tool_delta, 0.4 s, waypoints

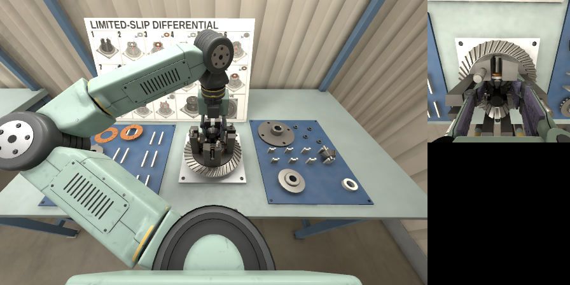R -1 354 344, 0 100 0, 100 0 -1, 46. Base. Head 0 50. Camera 459, 0 77 64, 100 0 0

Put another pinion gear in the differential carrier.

R499500478500500500499 B500500500
